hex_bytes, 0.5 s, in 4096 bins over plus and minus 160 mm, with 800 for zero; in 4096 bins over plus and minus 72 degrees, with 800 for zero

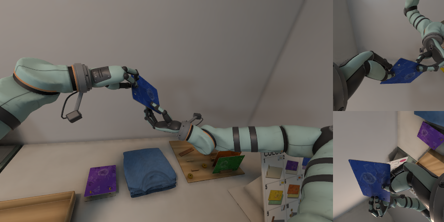R -21 194 427, -66 -73 15, -72 68 14, 1, tips 12 31 104, 17 44 105, 3 45 106. L -76 123 406, 47 38 80, -76 64 14, 0, tips 13 -34 104, 20 -42 105, 3 -45 104. Base. Head -40 15. Camera 546, 7 43 90, 99 -15 0

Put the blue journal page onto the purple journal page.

8487B74F6860889815C518047A98028008768008048AE7FB8E391782F79C80E90DFFF800800800800800800800800800800800800800800
